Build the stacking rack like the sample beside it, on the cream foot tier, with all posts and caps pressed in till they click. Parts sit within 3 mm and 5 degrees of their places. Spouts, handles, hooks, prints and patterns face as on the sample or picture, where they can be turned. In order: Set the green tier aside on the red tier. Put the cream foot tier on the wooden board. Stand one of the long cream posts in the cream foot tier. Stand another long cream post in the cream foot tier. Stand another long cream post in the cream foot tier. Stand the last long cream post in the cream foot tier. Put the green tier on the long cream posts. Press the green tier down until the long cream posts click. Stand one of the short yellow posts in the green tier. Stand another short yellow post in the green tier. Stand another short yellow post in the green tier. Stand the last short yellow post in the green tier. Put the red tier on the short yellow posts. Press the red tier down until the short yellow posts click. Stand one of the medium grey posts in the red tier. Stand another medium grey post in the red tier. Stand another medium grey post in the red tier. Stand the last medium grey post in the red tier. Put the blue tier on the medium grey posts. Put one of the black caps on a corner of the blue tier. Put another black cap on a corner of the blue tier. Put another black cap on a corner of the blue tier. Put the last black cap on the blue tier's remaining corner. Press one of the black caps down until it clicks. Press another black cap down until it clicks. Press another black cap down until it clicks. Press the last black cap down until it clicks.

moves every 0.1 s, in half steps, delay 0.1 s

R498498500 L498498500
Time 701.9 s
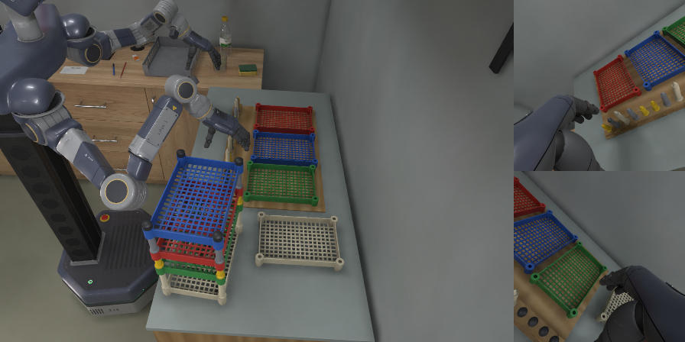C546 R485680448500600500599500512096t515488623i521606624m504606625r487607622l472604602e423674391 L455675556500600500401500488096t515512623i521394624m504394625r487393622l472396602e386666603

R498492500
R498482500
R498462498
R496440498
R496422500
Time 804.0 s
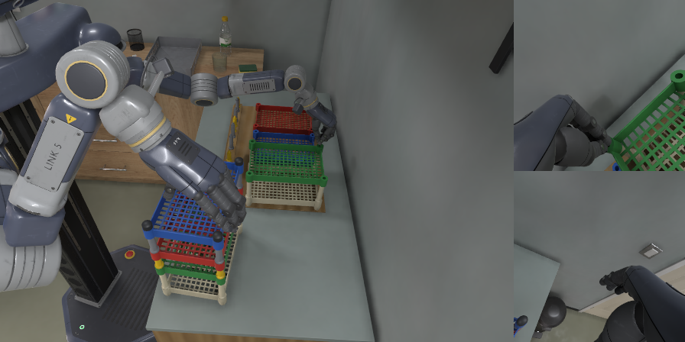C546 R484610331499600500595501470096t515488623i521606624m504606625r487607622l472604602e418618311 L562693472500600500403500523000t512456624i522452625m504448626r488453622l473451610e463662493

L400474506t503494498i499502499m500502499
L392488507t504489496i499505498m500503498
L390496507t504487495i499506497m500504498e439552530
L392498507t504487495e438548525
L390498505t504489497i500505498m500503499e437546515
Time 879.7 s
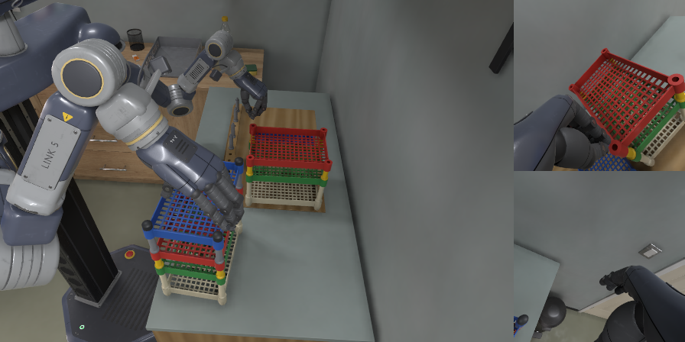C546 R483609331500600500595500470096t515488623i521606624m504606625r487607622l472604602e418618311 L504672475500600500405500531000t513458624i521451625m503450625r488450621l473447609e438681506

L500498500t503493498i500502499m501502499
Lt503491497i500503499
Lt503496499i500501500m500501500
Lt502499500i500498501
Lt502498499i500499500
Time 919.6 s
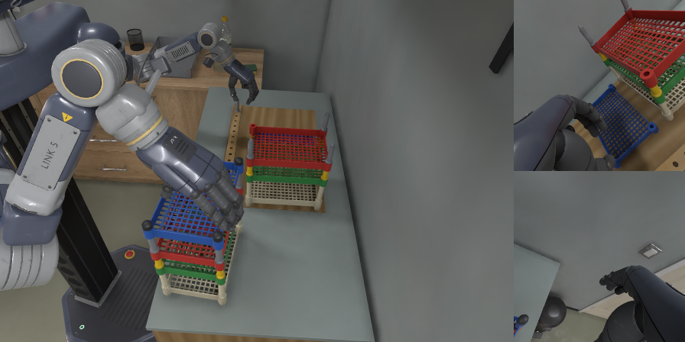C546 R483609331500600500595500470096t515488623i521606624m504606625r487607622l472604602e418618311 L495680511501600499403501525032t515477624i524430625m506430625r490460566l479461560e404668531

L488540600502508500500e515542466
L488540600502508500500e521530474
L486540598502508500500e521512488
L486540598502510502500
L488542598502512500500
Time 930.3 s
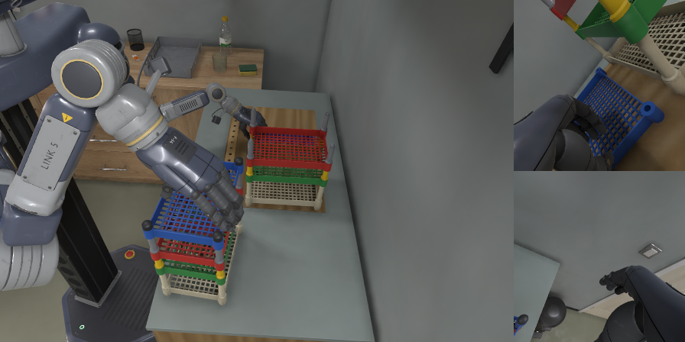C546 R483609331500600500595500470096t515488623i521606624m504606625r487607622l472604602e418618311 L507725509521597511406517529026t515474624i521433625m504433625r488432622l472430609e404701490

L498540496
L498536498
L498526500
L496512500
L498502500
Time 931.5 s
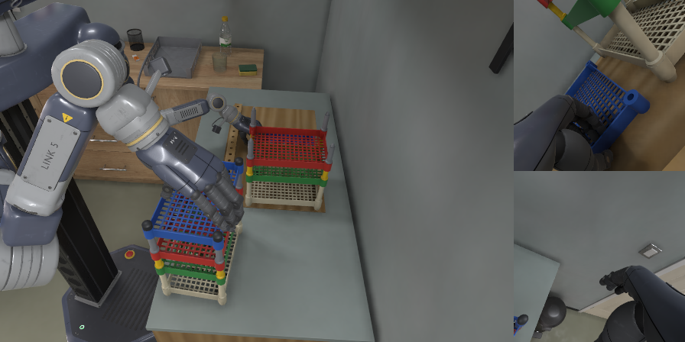C546 R483609331500600500595500470096t515488623i521606624m504606625r487607622l472604602e418618311 L507734509521597511406517529019t515470624i521436625m504436625r488437622l472434609e402702486

Lt500496500i500504500m500505500r500506499l500506500
Lt500496500i500505500m500505500r500506499l500506500
Lt500496500i500505500m500505500r500506500l500506500
Lt500496500i500505500m500505500r500504500l500505500
Lt500496500i500505500m500505500
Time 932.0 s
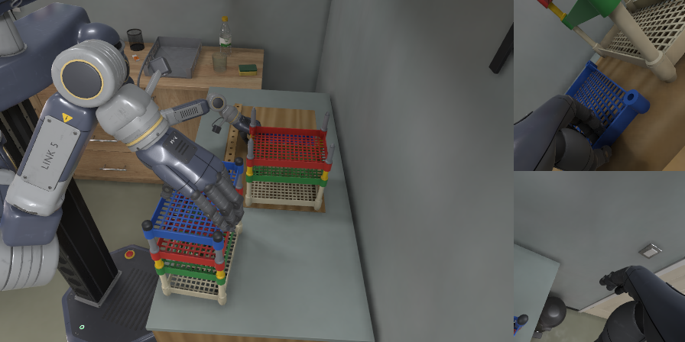C546 R483609331500600500595500470096t515488623i521606624m504606625r487607622l472604602e418618311 L507734509521597511406517529005t515464624i521443625m504445625r488447622l472444610e402702486

Lt500496500i500500499
Lt501490497i500506498m500502499r500503500l500503500
Lt504470485i499517492m500507495
Lt507455470i498527486m501513492
Lt508453465i497530483m501515491r502508496
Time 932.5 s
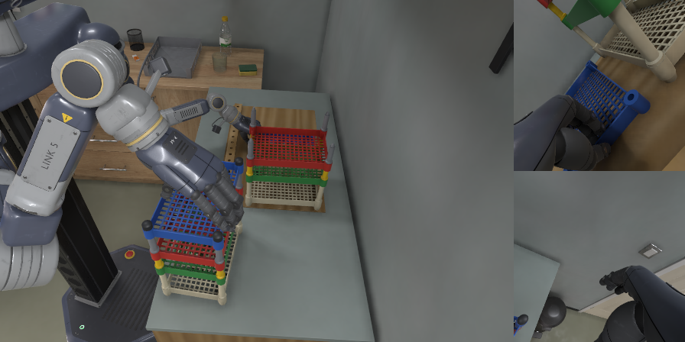C546 R483609331500600500595500470096t515488623i521606624m504606625r487607622l472604602e418618311 L507734509521597511406517529000t516460624i521445625m504448626r488450622l472449610e402702486

Lt507454465i496531482m502516491r502509495l501501500
Lt507455466i497532482
Li497533481r501506497
hold
hold
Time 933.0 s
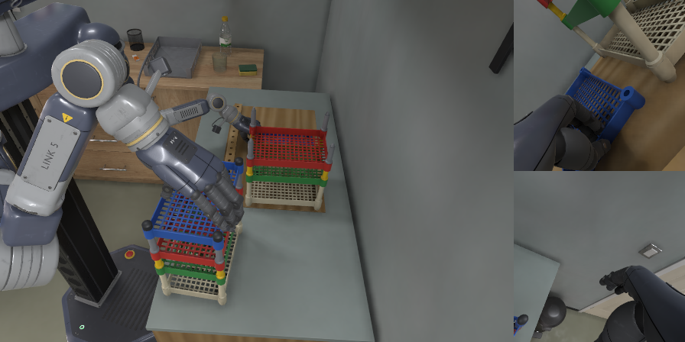C546 R483609331500600500595500470096t515488623i521606624m504606625r487607622l472604602e418618311 L507734509521597511406517529000t518457623i521444626m505449625r488453621l473451610e402702486

L498490500
L498480500
L498472502500502496500
L500468502497504494500t505455467
L500460504497506490500
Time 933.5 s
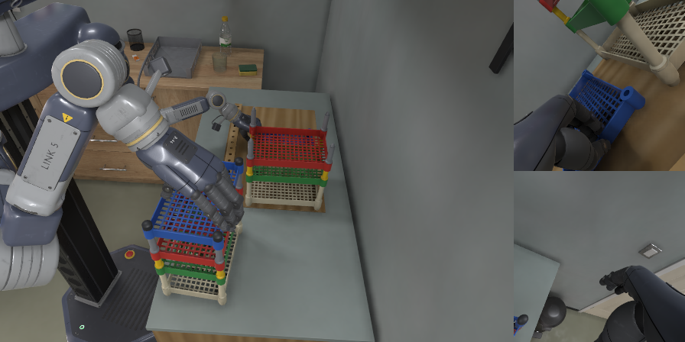C546 R483609331500600500595500470096t515488623i521606624m504606625r487607622l472604602e418618311 L507730509522597510406518529000t518457623i521444626m505449625r489453621l473451610e402702487

L503448508497508486500
L503438510494510484500e509494513
L505438510494512484500t504456468i497534480r500505497
L503452506497508486500
L500470504497504490500
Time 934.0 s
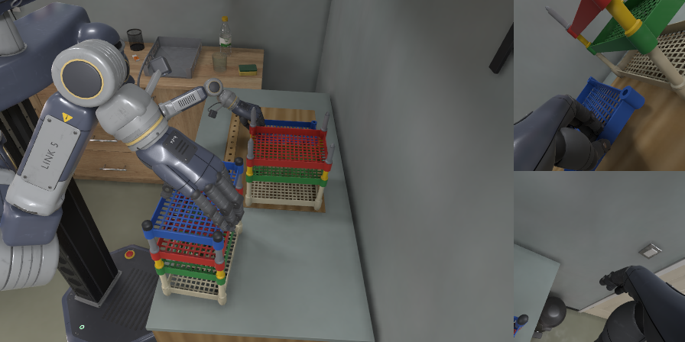C546 R483609331500600500595500470096t515488623i521606624m504606625r487607622l472604602e418618311 L509717511533594504412530536000t518457623i521444626m505449625r488453621l473451610e404701491

L498486502
L498494500500502498500
hold
hold
L498486500
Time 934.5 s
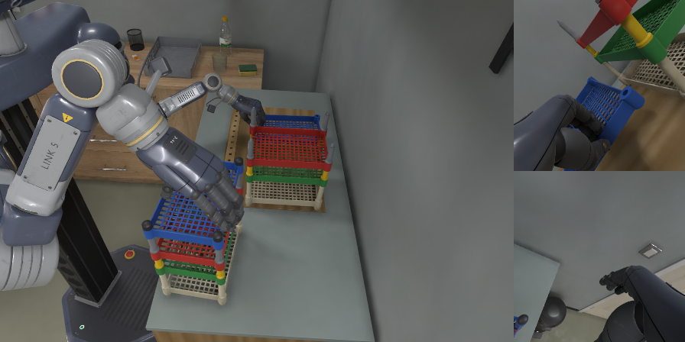C546 R483609331500600500595500470096t515488623i521606624m504606625r487607622l472604602e418618311 L510713511537593502414534538000t518457623i521444626m505449625r487453621l473451610e404700492

L498468500t503456468i497535479
L498442500
L498422498
L498406500
L496396500
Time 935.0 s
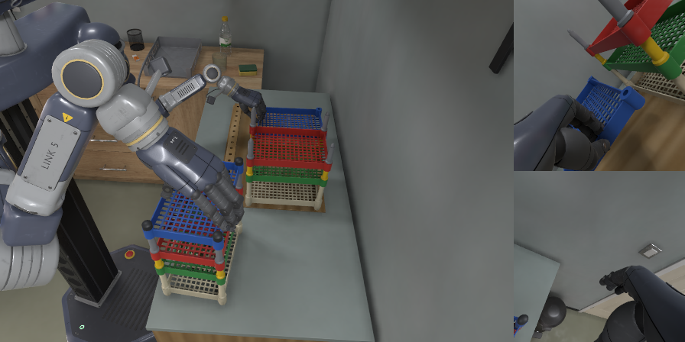C546 R483609331500600500595500470096t515488623i521606624m504606625r487607622l472604602e418618311 L510701511537593502414534538000t517457623i521444626m505449625r487453621l473451610e407698497

L498394498e530462561
L498394498t502457469m501516490e533456563
L496394498e536450559
L498394500e538444554
L498394500
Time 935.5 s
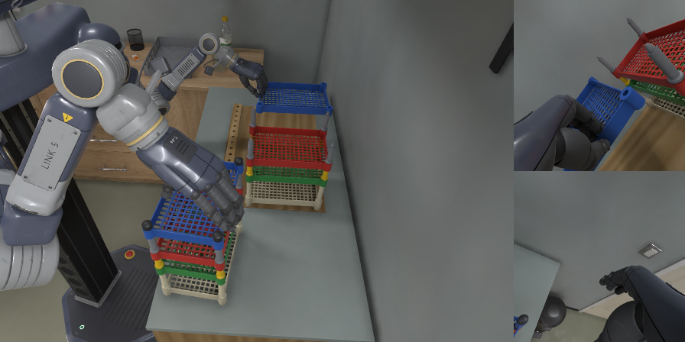C546 R483609331500600500595500470096t515488623i521606624m504606625r487607622l472604602e418618311 L509673511537593502414533538000t517457623i521444626m504449625r487453621l473451610e415687513

L496394496
L495398490
L494406479
L491432453e532454519
L488462425502502498500e525474505
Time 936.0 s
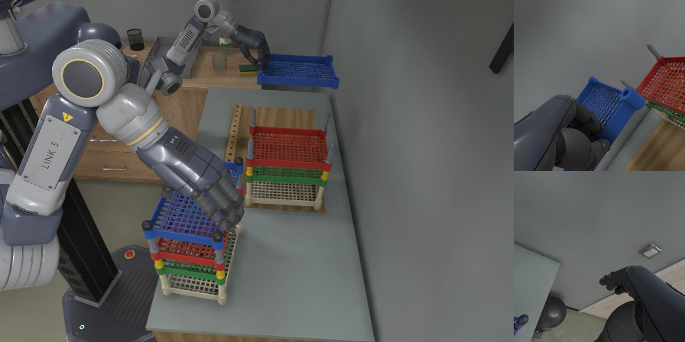C546 R484609331500600500595500470096t515488623i521606624m504606625r487607622l472604602e418618311 L509645509537593502414533538000t517457623i521444626m503449625r487453621l473451610e426669525

L487490409
L484508401502502498500
L483518399502502498500t501457470i497535478
L483518397502502498500
L483518397502502500500e534500478
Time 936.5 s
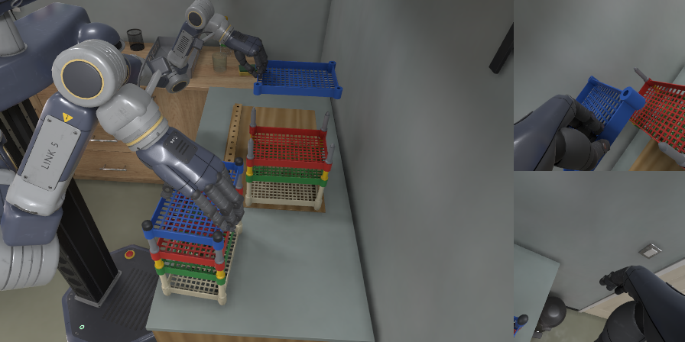C546 R483609331500600500595500470096t515488623i521606624m504606625r487607622l472604602e418618311 L506643485538593503414533540000t517457623i521444626m503449625r487453621l473451610e433668522

L484520401502502500500e536496476
L485528411e529504473
L488532425500502498500e521514470
L491530453
L494526479
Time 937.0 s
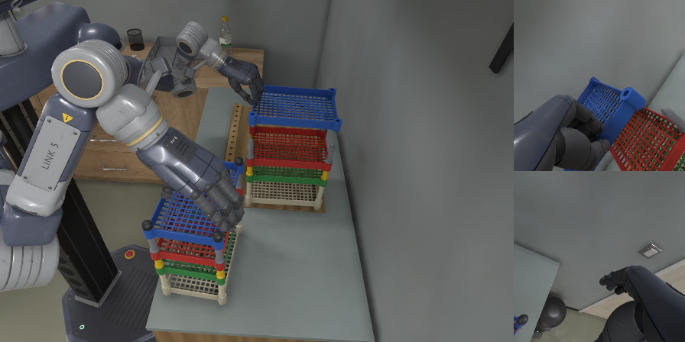C546 R483609331500600500595500470096t515488623i521606624m504606625r487607622l472604602e418618311 L503650459538593504415533541000t517457623i521444626m503449625r487453621l473451610e441669516

L495514494
L498502500
hold
hold
L496506500t500457470i497536478m502517489r502506497
